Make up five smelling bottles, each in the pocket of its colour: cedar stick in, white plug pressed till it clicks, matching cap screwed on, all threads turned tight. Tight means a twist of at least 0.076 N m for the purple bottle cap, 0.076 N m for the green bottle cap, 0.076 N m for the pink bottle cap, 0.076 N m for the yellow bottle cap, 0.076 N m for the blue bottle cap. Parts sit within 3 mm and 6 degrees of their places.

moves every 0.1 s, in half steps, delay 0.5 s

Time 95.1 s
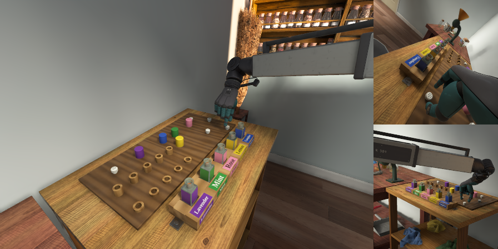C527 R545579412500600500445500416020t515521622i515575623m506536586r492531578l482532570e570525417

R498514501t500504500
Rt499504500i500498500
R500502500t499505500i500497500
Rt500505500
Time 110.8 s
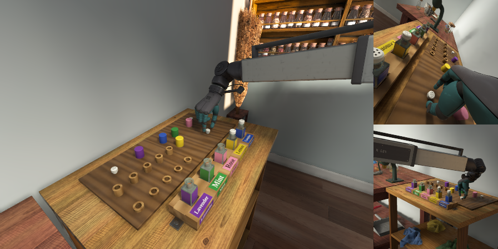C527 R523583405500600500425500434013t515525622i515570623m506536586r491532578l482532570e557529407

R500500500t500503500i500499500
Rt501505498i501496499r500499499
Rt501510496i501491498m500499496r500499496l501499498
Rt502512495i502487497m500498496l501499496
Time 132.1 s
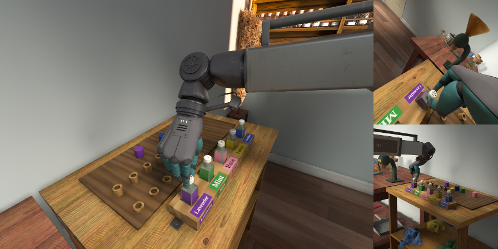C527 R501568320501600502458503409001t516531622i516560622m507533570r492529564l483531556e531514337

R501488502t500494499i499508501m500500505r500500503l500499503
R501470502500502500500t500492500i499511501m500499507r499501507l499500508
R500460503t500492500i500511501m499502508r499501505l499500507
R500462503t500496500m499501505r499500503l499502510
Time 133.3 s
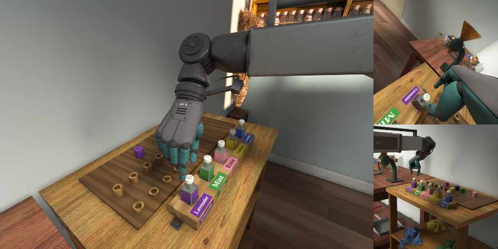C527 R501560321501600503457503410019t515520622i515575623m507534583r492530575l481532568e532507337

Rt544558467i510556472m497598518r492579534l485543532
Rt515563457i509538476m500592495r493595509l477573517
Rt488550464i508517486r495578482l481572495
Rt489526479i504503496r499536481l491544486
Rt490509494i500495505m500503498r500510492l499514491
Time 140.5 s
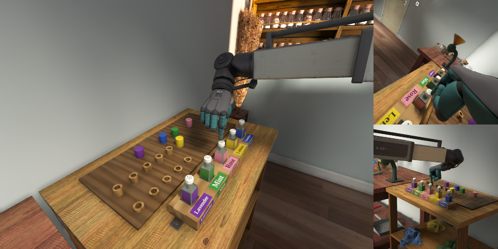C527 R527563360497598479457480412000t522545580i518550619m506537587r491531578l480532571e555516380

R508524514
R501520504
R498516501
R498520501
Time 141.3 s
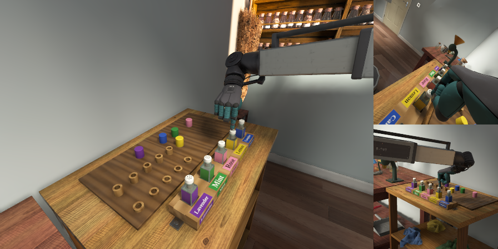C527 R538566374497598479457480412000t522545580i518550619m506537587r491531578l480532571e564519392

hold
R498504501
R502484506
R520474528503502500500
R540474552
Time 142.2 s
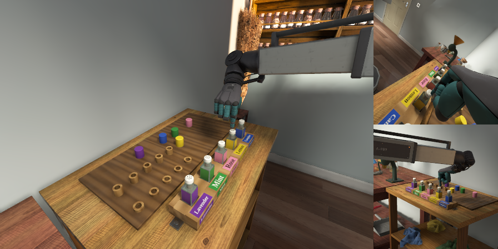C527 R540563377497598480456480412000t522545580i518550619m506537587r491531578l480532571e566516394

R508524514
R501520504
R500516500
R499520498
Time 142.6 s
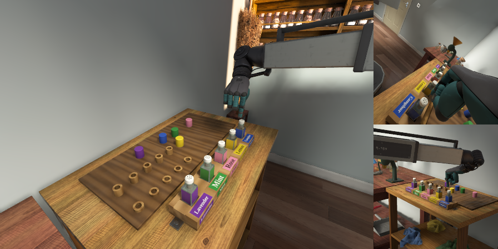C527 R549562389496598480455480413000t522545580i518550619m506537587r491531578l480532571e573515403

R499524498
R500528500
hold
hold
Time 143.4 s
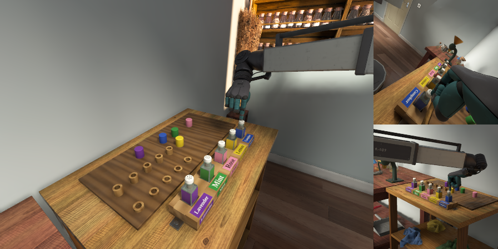C527 R550566391496598479455480413000t522545580i518549619m506537587r491531578l480532571e574519408

R500468500
hold
R498500501
hold
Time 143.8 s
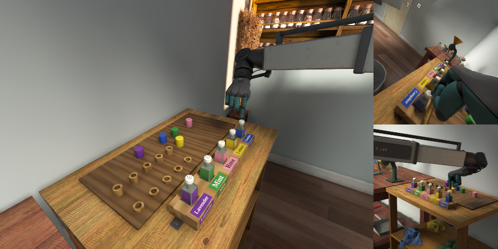C527 R550563391497598479455480413000t522545580i518550619m506537587r491531578l480532571e575517407

hold
hold
Rt499500502i500503501
Rt498498514i499516504m499504507
Rt496479535i501533504m498524528
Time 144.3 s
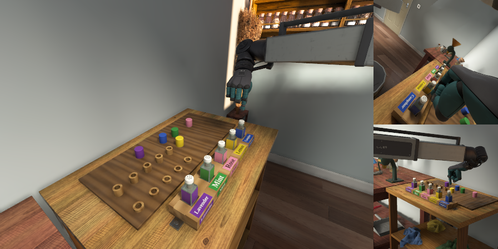C527 R550557391497598480455480413000t522545580i518550619m506537587r491531578l480532571e575511407

Rt495458539i504543500m499545535l501500500
Rt495448527i504536497m499556526
Rt498466510i506523496m502541511l502500500
Rt499480500m502528501
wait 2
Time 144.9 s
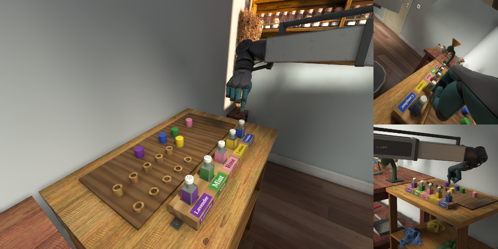C527 R550557391497598480455480413009t519537604i517573624m505548605r491531578l480532571e575511407

R475508516506516498500t500504500i500496501m500495499
R447516533511532495500t500509500i500493502m500490500
R430522546514542492500t500512500i500490503m500488500
R418526554516550491500t499511500i500493502m500489500
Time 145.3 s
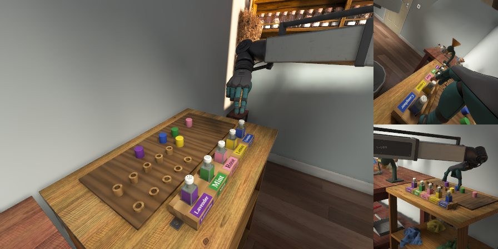C527 R550557391497598480455480413091t516494622i523602620m506598624r492531578l481532571e575511407

R413528558517552490500t499511500i500493502m500489500
R411528557518554487500t500511500i500492501m500489500
R411530557517554486500t500509500i500490501m500495500
R413530558514554485500t500507500i500495500m500495500
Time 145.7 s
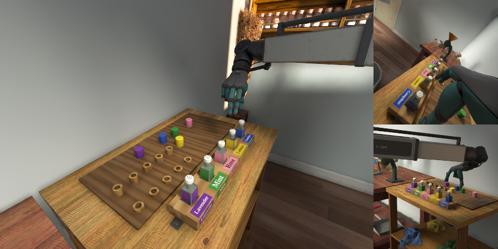C527 R545559395497599484445485418090t516495622i524599620m506599623r492531578l481532571e573511407

R413532558513554483500i500496500
R417536555511552485500t500498500i500497500
R434540545508542487500t500499500i500496500
R455540530507530490500t500497500i499500500m500499500
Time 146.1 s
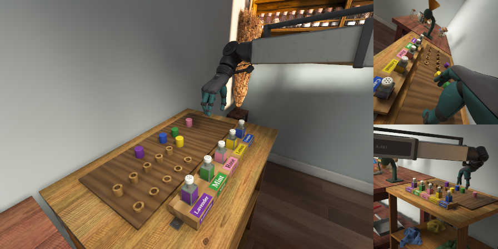C527 R525565408503600497415501447061t515510622i524588623m506583623r492531578l481532571e558513409

R478526514504516495500t500504499i499498500m500497499r500500499l501500498
R494508505502506499500t500501500i500499500m500500499r499500500l501500500
Rt500502500i501500500m500499500
Rt500505500i500498500m500498500r500500499l501500499
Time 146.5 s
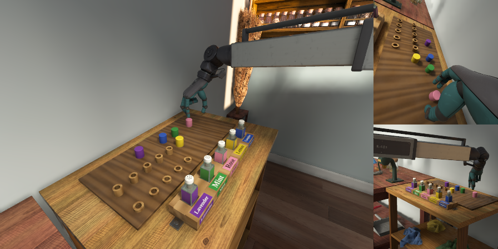C527 R509571419514599500403514479052t515514622i524583623m506580623r492531578l481532571e545515410

R500502500t500502500m500499501r501500500l501501500
R500510500503500500500t500503500i500496500m500496500r501500500
R500520500t500502500i500496500m500496500r500500501
R501524502i500495500m500495500
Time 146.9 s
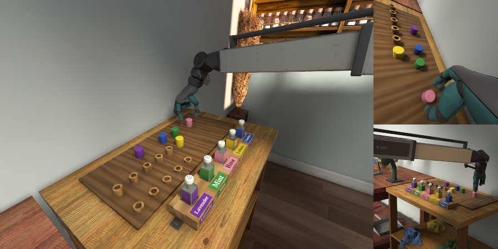C527 R503577423519598500402519494049t515515622i523580623m506578622r491531577l482532570e538519411

R501522502t500502500i500494500m500495500r499500500
R500518500t500503500i500494500m500495500
R500512500t500504500i500494500m500495500
R500506500t500504500i500494500m500495500
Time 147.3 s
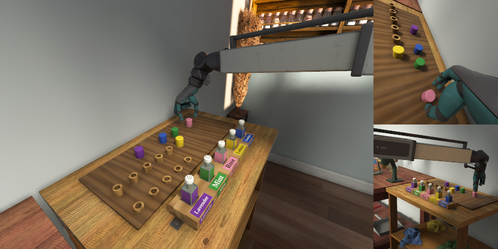C527 R503578423519598501402519494045t515517622i523578623m506577623r492531578l482532570e538520410

Rt500504500i500494500m500495500
Rt500504500i500494499m500495500
Rt500505500i500493499m500495500
Rt499500500i500499500m500497500
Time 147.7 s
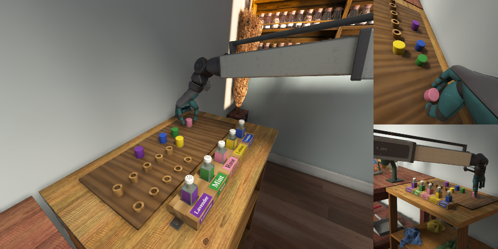C527 R503583423519598502402519494035t515520622i524571623m506570623r491531579l482533570e538525410

Rt500506499i500498500m500499499r500500499
Rt501511497i499496499m500497498r500499496l501499497
Rt502513497i499495499m500496498l502499496
Rt502511497i499494499r500499496
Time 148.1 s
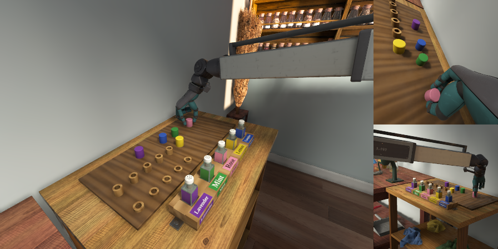C527 R503583423519598502402519494026t515523622i524564623m506565623r491531579l482532570e538525410

Rt501511497i499493498m500494498r500499496l502499496
Rt501511497i499492498r500499496l501499496
Rm499493498r500499496l501499496
R500498500t502512497r500499496l501499496
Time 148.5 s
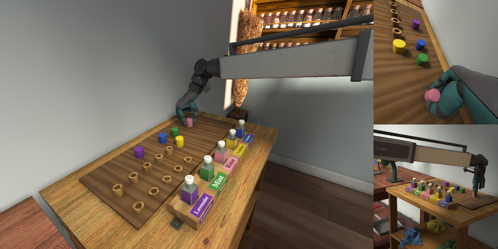C527 R503583423519598502402519494024t515525622i524564623m506564623r491531577l482532569e538525410

R500486497500492500500r500499496l501500496
R503474488500480500500t502513497r500499496
R513466463500458500500r500499496
R522462438500436500500r500500496l500501498
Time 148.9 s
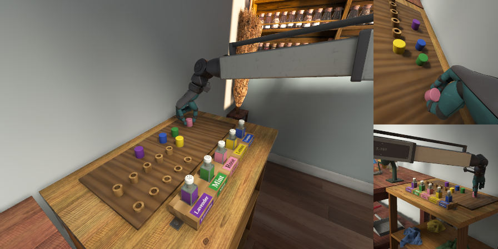C527 R503583423519598502402519494023t515525622i524563623m507564623r491530573l483531563e538525410

R525462422498424501500
R527466418497420500500r500500496
R528470416499418498500
R530472415499418498500
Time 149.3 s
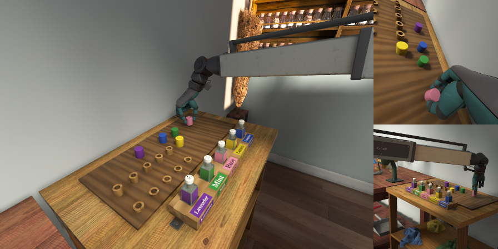C527 R504580422519598503403519487023t515525622i524563623m506563623r492529569l484530559e538522410

R530472415499420498500
R528472416499420498500
R529472417498418497500
R531472416498418497500
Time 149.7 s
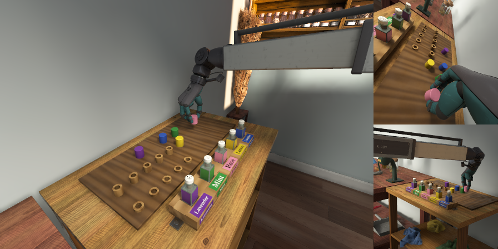C527 R509572407514598513422519440023t515525622i524563623m506563623r492529566l483531557e539515403

R531474416499420498500
R531474416499420498500
R529476417499420498500
R529482420499420498500
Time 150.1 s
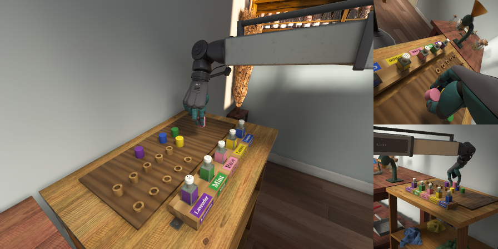C527 R516566386503598520478520405023t515525622i524563623m506563623r492528565l483531557e535508386

R525496432499432498500
R518510450499448498500
R508510474499472498500
hold
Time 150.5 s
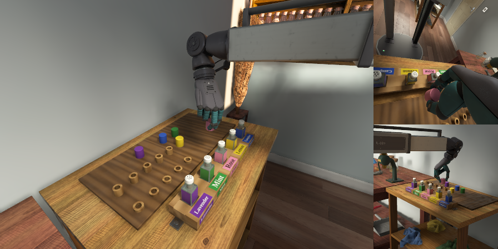C527 R521561370493598519530521407023t515525622i524563623m506563623r492528565l483531557e533505371

hold
hold
R500506503495500496500
R501510504494500495500
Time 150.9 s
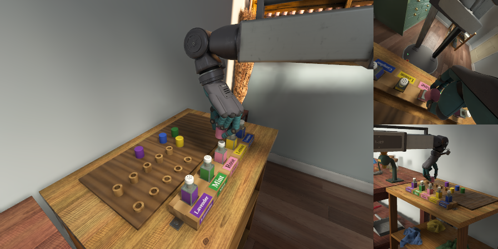C527 R527560355485598513573520435023t515525622i524563623m506563623r492528565l483531557e533504351

R501512504495500496500
R501514502
R500520500
R498522501
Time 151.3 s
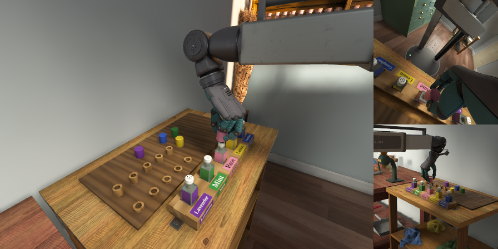C527 R527560354485598513574519435023t515525622i524563623m506563623r492528565l483531557e532505352

R500518503
R501514502
hold
hold
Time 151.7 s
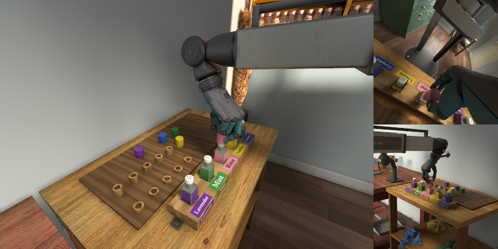C527 R527563355488599509574516435023t515525622i524563623m506563623r492528565l483531557e532508353

hold
R498502501500514500500
R498502501500532500500
R498502501500564500500
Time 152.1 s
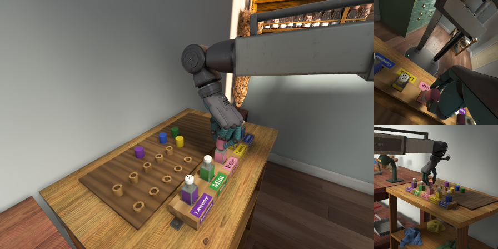C527 R527567355488599509574516435023t515525622i524563623m506563623r492528565l483531557e532510353

R496502501500594500500
R496502501500608500500
R496502501501610502500
R496502501500610503500
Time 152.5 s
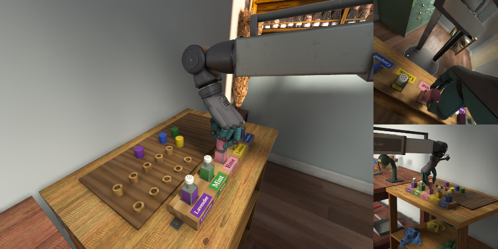C527 R527567355488599510572516432023t515525622i524563623m506563623r492528565l483531557e532510354

R495502504498610501500
R495502504498610501500
R496502505501610502500
R499502506501612502500
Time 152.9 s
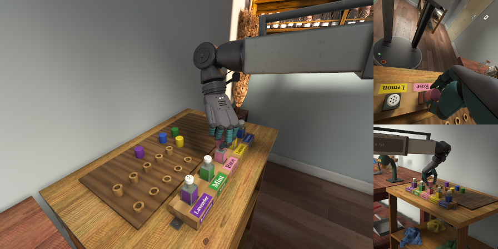C527 R526567354498599516509516402023t515525622i524563623m506563623r492528565l483531557e544510360

R499502506501612502500
R499502506501610502500i498492498m501494497r500501498
R500502507501610502500
R501502504501610502500
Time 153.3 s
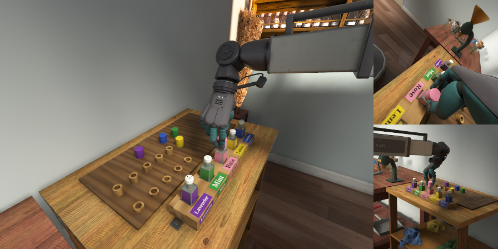C527 R526567355510599513434516427023t515525622i524563623m506563623r492528565l483531557e558510356

R501502504500610500500
R502502506502610499500
R502502506503610500500
R502502503503612500500
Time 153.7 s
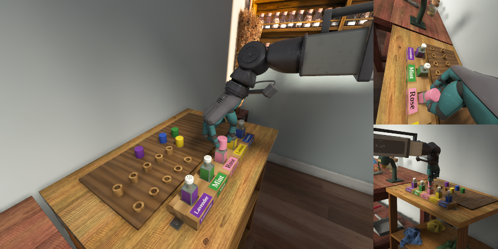C527 R526567355516599502401516500023t515525622i524563623m506563623r492529565l483531556e566510343

R502502503502612499500
R502502503500610497500
R504502502500610497500t503514496m499494498
R504502502500612497500
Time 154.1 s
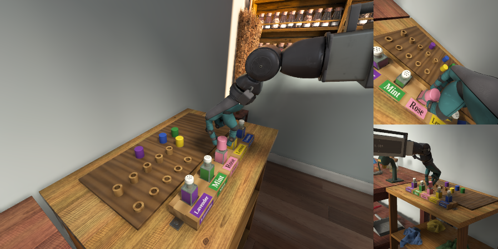C527 R526567356511599489432516572023t515525622i524563623m507563622r492529564l483531556e563510331

R503502500500612497500
R502502499500610497500
R502502499499610498500
R502502499499612498500
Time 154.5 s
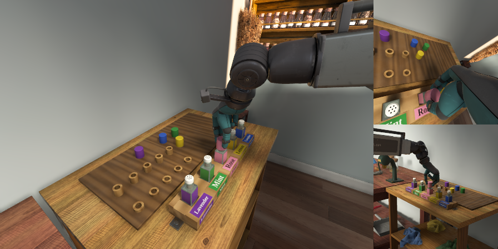C527 R526567356499599484506516599023t515525622i524563623m507563622r492529564l483531556e550510327

R500502497498612497500
R500502497498610497500
R499502498499602498500
R500502500499564498500
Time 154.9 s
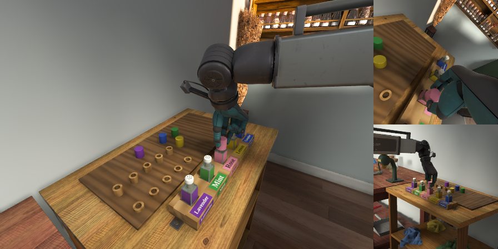C527 R527567355487599490577516562023t515525622i524563623m506563622r492529564l483531556e536510333

R500502503497524500500
R500502503
hold
Rt501510498i499494499m500496499
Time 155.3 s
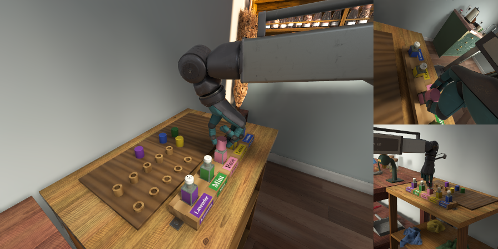C527 R527567355484599502598516486023t516525622i524563623m506563622r492529564l483531556e530511346

Rt500503500i500498500m500499500r500500499
R500502503500498500500t500499500i500500499m500501500r500499500l500500499
Ri500501500r499500500l499500500
Rt501499500r500501500l500500501
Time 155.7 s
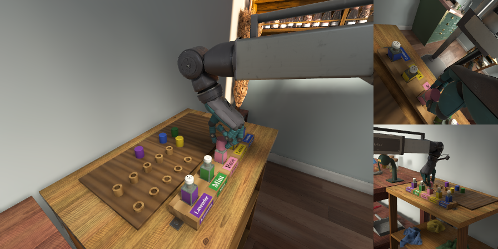C527 R527567355484599504593516467023t516525622i524563623m506563622r492529564l483531556e530511348

R500502503500498500500i500501500m500501500r500501500l500500501
R500500503500486500500t500497500i500503500m500503500l501500500
R498500504500448500500t500494500i500509500m500510500r500500503l500500502
R498500504500410500500i500510500m500512500r500500506l500499506
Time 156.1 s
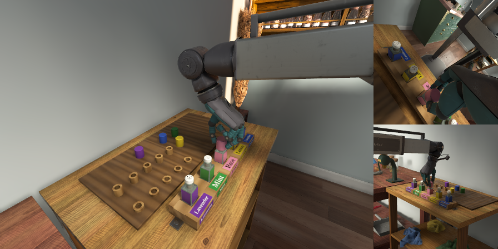C527 R527567355484599504593516468025t515524622i524564623m506564623r492529565l483531556e530511348

R497500502500392500500t500497500m500508500r500500507l500500510
R498500504500388500500t499500500r499502508l500501507
R498500504501388502500t500501500r499501503l500500505
R498500504501388502500r499501503l500500504
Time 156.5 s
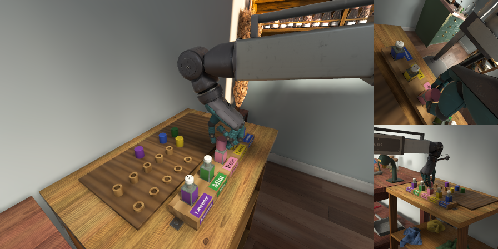C527 R527568355484599501597516484032t515521622i524568623m506568623r492529565l483531557e530511345

R500500503501388502500r500501503l500500504
R500500503501388502500l500502504
R497500502501388502500l500501502
R497500502500388503500l500501502
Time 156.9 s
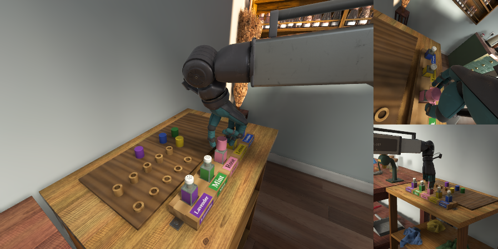C527 R526568355488599489578516561043t515518622i524576623m506576623r491530574l482531566e536511332

R498500501498386501500
R498500501500388503500
R497498500498388504500
R497498500498388504500
